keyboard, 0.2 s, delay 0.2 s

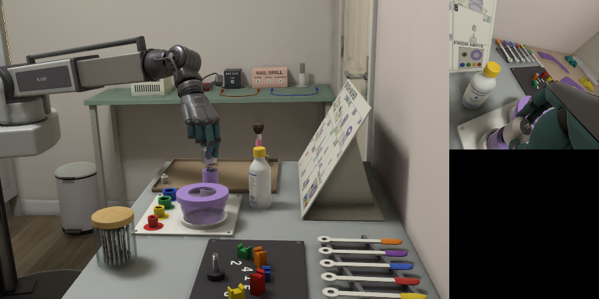R -50 329 1144, 0 100 0, 37 0 -93, 29, tips 15 25 122, 24 68 123, 6 68 123, -8 29 64, -17 31 56. Base. Camera 466, -1 28 96, 100 4 0

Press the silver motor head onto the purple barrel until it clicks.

> a1 f5 s1 x15
